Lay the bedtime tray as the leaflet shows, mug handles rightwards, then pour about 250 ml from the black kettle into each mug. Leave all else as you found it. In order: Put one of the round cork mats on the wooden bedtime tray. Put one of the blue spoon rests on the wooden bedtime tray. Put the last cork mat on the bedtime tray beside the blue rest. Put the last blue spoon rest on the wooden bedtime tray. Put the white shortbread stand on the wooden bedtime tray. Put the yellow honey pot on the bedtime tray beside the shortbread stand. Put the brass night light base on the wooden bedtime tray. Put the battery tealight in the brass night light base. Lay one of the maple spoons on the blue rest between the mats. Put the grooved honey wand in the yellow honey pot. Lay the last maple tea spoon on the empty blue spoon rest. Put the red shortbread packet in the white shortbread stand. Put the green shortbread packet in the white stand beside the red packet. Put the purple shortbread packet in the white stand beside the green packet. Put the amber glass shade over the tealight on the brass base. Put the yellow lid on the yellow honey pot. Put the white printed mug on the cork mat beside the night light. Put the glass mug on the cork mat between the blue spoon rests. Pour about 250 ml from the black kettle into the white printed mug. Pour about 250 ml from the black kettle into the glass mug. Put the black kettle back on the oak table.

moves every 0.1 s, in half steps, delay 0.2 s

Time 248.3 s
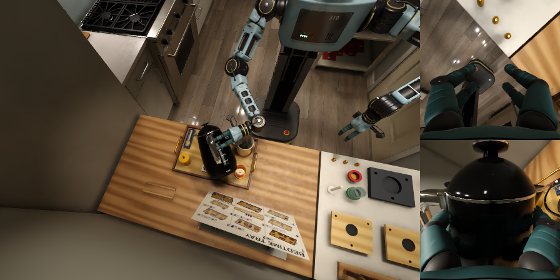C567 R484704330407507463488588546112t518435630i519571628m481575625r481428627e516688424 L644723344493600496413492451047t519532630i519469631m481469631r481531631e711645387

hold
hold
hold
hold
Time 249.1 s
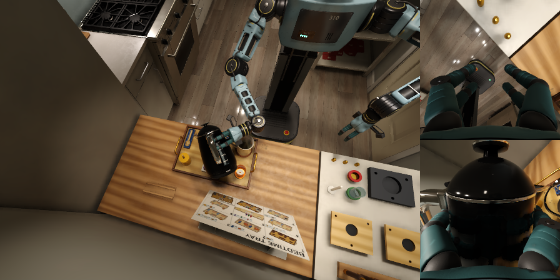C567 R484704330407507463488588546112t518435630i519571628m481575625r481428627e516688424 L644723344493600496413492451047t519532630i519469631m481469631r481531631e711645387

hold
hold
hold
hold
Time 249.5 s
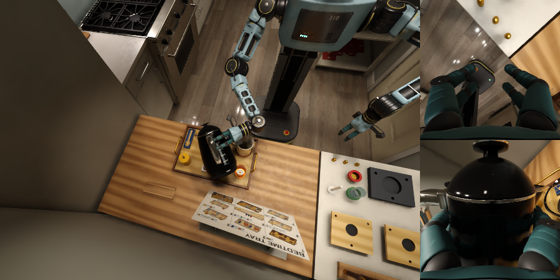C567 R484704330407507463488588546112t518435630i519571628m481575625r481428627e516688424 L644723344493600496413492451047t519532630i519469631m481469631r481531631e711645387

hold
hold
hold
hold
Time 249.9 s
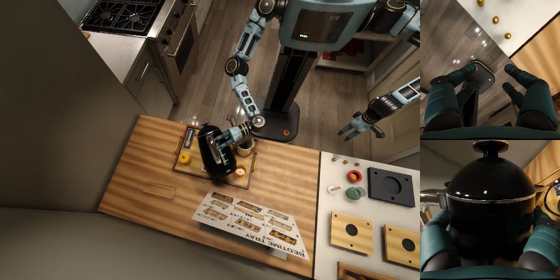C567 R484704330407507463488588546112t518435630i519571628m481575625r481428627e516688424 L644723344493600496413492451047t519532630i519469631m481469631r481531631e711645387

hold
hold
hold
hold
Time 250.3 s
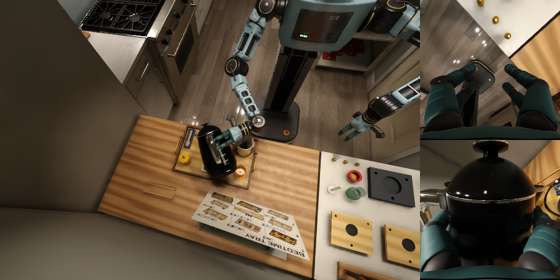C567 R484704330407507463488588546112t518435630i519571628m481575625r481428627e516688424 L644723344493600496413492451047t519532630i519469631m481469631r481531631e711645387

hold
hold
hold
hold
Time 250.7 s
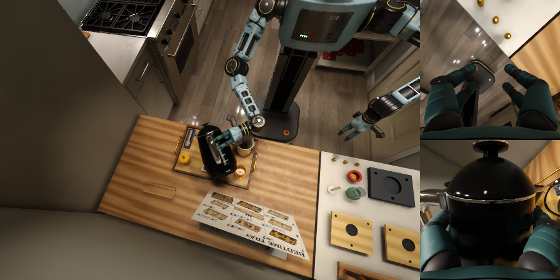C567 R484704330407507463488588546112t518435630i519571628m481575625r481428627e516688424 L644723344493600496413492451047t519532630i519469631m481469631r481531631e711645387

hold
hold
hold
hold
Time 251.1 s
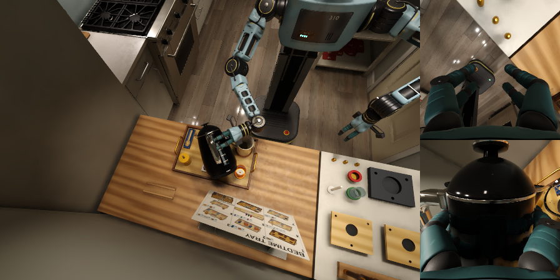C567 R484704330407507463488588546112t518435630i519571628m481575625r481428627e516688424 L644723344493600496413492451047t519532630i519469631m481469631r481531631e711645387

hold
hold
hold
hold
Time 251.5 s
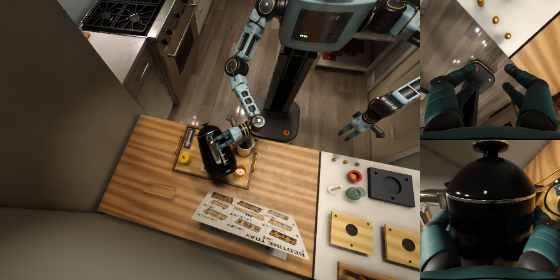C567 R484704330407507463488588546112t518435630i519571628m481575625r481428627e516688424 L644723344493600496413492451047t519532630i519469631m481469631r481531631e711645387

hold
hold
Rt500527505i501451506m501449509r501549507
hold
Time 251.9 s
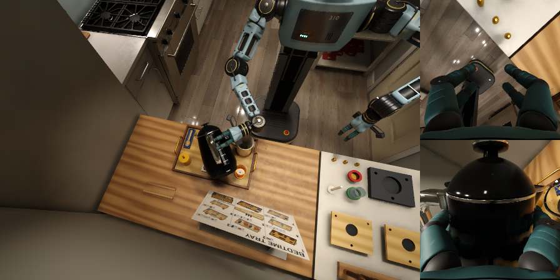C567 R484704330407507463488588546112t518435630i519571628m481575625r481428627e516688424 L644723344493600496413492451047t519532630i519469631m481469631r481531631e711645387

hold
hold
hold
hold
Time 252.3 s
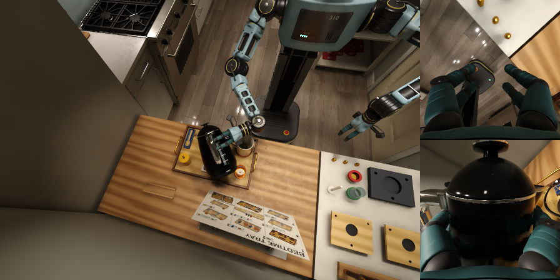C567 R484704330407507463488588546112t518435630i519571628m481575625r481428627e516688424 L644723344493600496413492451047t519532630i519469631m481469631r481531631e711645387

hold
hold
hold
hold
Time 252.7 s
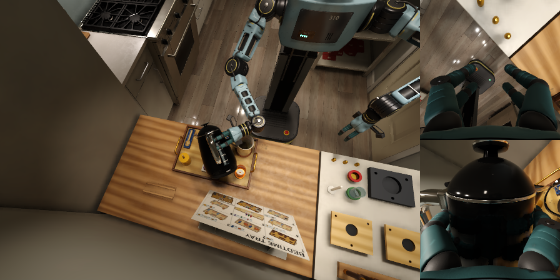C567 R484704330407507463488588546112t518435630i519571628m481575625r481428627e516688424 L644723344493600496413492451047t519532630i519469631m481469631r481531631e711645387

hold
hold
hold
hold
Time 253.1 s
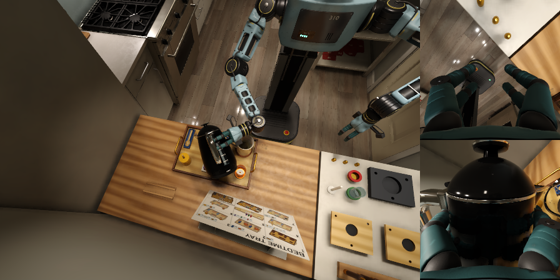C567 R484704330407507463488588546112t518435630i519571628m481575625r481428627e516688424 L644723344493600496413492451047t519532630i519469631m481469631r481531631e711645387

hold
hold
hold
hold
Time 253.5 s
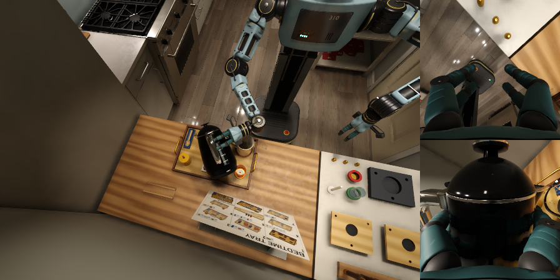C567 R484704330407507463488588546112t518435630i519571628m481575625r481428627e516688424 L644723344493600496413492451047t519532630i519469631m481469631r481531631e711645387

hold
hold
hold
hold
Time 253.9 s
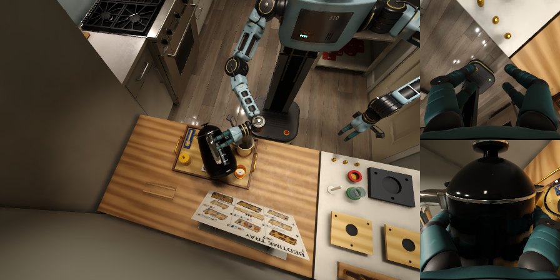C567 R484704330407507463488588546112t518435630i519571628m481575625r481428627e516688424 L644723344493600496413492451047t519532630i519469631m481469631r481531631e711645387

hold
hold
hold
hold
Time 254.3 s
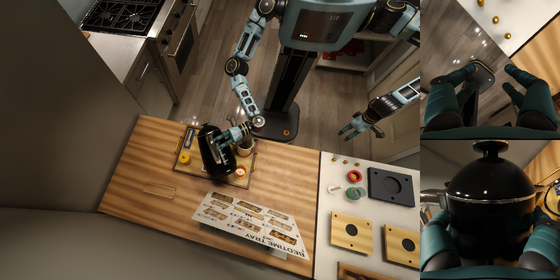C567 R484704330407507463488588546112t518435630i519571628m481575625r481428627e516688424 L644723344493600496413492451047t519532630i519469631m481469631r481531631e711645387

hold
hold
hold
hold
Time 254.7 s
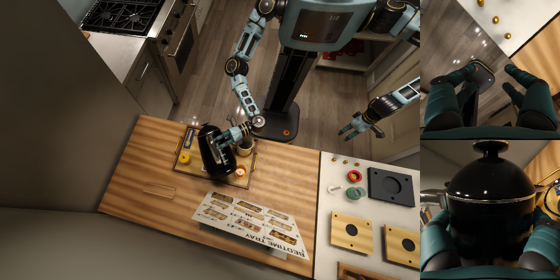C567 R484704330407507463488588546112t518435630i519571628m481575625r481428627e516688424 L644723344493600496413492451047t519532630i519469631m481469631r481531631e711645387

hold
hold
hold
hold
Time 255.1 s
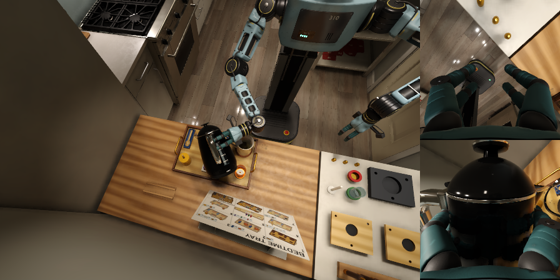C567 R484704330407507463488588546112t518435630i519571628m481575625r481428627e516688424 L644723344493600496413492451047t519532630i519469631m481469631r481531631e711645387

hold
hold
hold
hold
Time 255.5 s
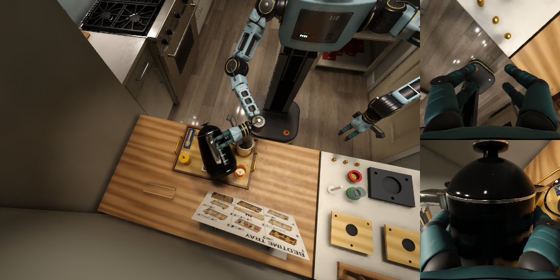C567 R484704330407507463488588546112t518435630i519571628m481575625r481428627e516688424 L644723344493600496413492451047t519532630i519469631m481469631r481531631e711645387

hold
hold
hold
hold
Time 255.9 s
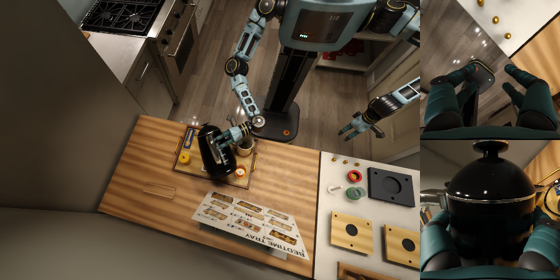C567 R484704330407507463488588546112t518435630i519571628m481575625r481428627e516688424 L644723344493600496413492451047t519532630i519469631m481469631r481531631e711645387

hold
hold
hold
hold
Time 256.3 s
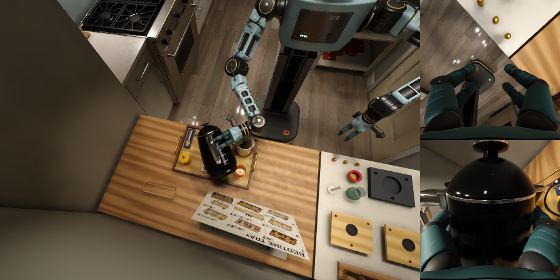C567 R484704330407507463488588546112t518435630i519571628m481575625r481428627e516688424 L644723344493600496413492451047t519532630i519469631m481469631r481531631e711645387

hold
hold
hold
hold
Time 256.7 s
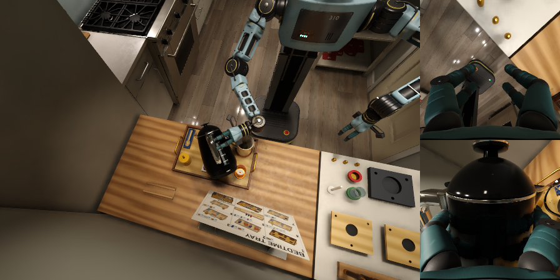C567 R484704330407507463488588546112t518435630i519571628m481575625r481428627e516688424 L644723344493600496413492451047t519532630i519469631m481469631r481531631e711645387

hold
hold
hold
hold
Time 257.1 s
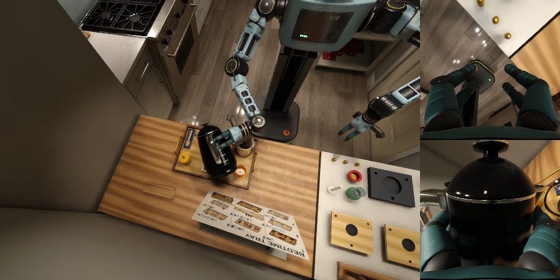C567 R484704330407507463488588546112t518435630i519571628m481575625r481428627e516688424 L644723344493600496413492451047t519532630i519469631m481469631r481531631e711645387

hold
hold
R514478500497494501500
R528464494502488504500
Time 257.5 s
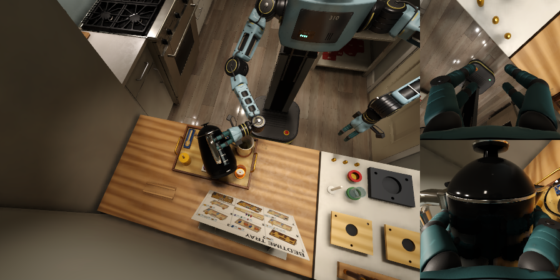C567 R484704330407507463488588546112t518435630i519571628m481575625r481428627e516688424 L644723344493600496413492451047t519532630i519469631m481469631r481531631e711645387

R546442486506478509500e481484500
R558428482510470514500
R569420477514464516500
R575418474516460519500
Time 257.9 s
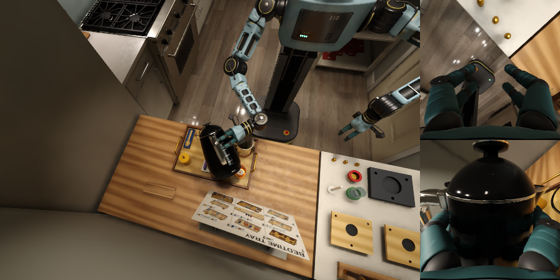C567 R489699328410506457482585549112t518435630i519571628m481575625r481428627e515687425 L644723344493600496413492451047t519532630i519469631m481469631r481531631e711645387

R582422471518458520500
R585428468519456523500
R589442466519456523500
R589456466518456525500
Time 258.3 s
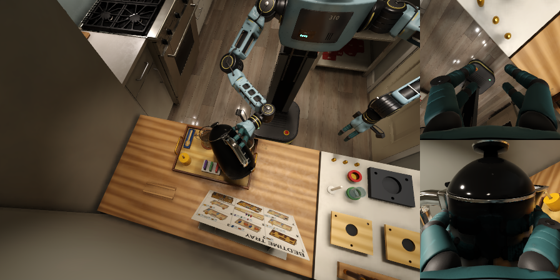C567 R501687323421503438461575553112t518435630i519571628m481575625r481428627e510684426 L645723344493600496413492451047t519532630i519469631m481469631r481531631e711645387

R589470466516456524500
R589480466516456524500
R589488466516456524500
R589492466514456527500
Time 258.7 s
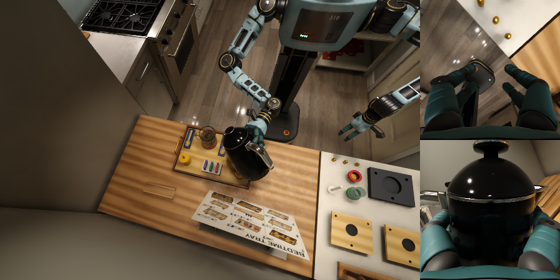C567 R516681316439501421437560549112t518435630i519570628m481575625r481428627e508681424 L645723344493600496413492451047t519532630i519469631m481469631r481531631e711645387

R587492466511456528500
R587498466510456530500
R584508467511458528500
R581524468509460527500e510480476
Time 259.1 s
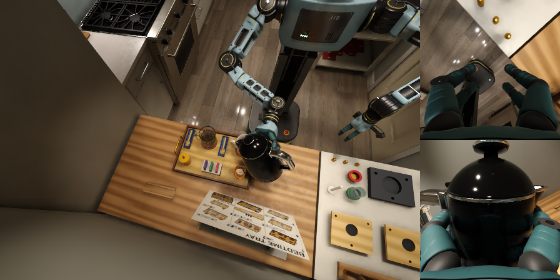C567 R533681309462501407416541535112t518435630i519570628m481575625r481428627e508678422 L645723344493600496413492451047t519532630i519469631m481469631r481531631e711645387

R573538473506462525500e511478474
R564550476502466523500e516488477
R556558478501470522500e525500482
R549564481500474519500e531512484
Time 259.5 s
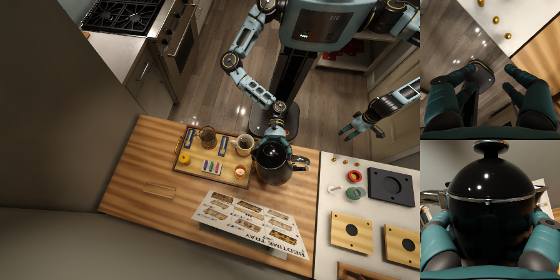C567 R546688303483501401405525517112t518435630i519570628m481575625r481428627e510675418 L645723344493600496413492451047t519532630i519469631m481469631r481531631e711645387

R545568483501476517500e537518485
R544570485501478517500e542522486
R544572485501480517500e546520486
R542572486500480514500e552522485
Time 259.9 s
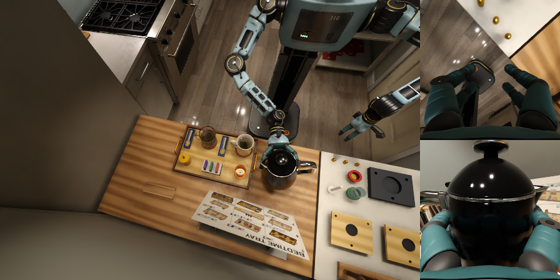C567 R554700299497500400401514503112t518435630i519570628m481575625r481428627e515677416 L645723344493600496413492451047t519532630i519469631m481469631r481531631e711645387

R539570486500480514500e553520486
R535564489502482513500e555520487
R526552492501486510500e548516490
R518542497500490507500e540512492
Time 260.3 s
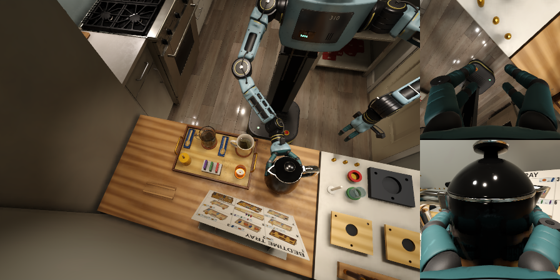C567 R560711296508500400400505492112t518435630i519570628m481575625r481428627e521680414 L645723344493600496413492451047t519532630i519469631m481469631r481531631e711645387

R509530501e532508494
R503522502e528504496
R502518504e525502497
R500516504e523502498
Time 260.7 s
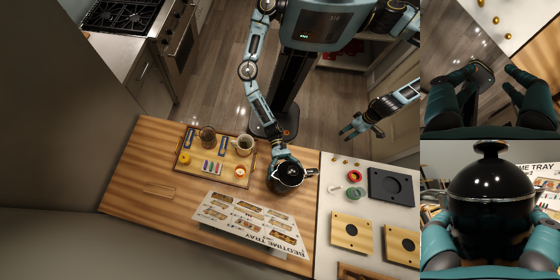C567 R564719295514501401401501486112t518435630i519570628m481575625r481428627e529683413 L645723344493600496413492451047t519532630i519469631m481469631r481531631e711645387

Re517502499
hold
hold
R499494506501500498500
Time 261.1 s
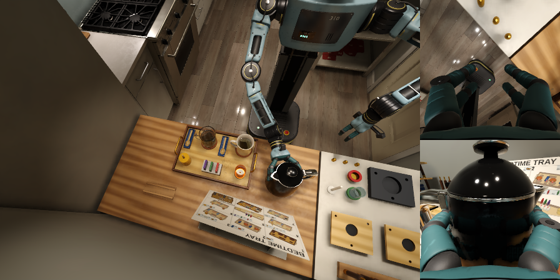C567 R564722295514501401401500486112t518435630i519570628m481575625r481428627e531684412 L645723344493600496413492451047t519532630i519469631m481469631r481531631e711645387

hold
hold
R499494506500500500500
hold
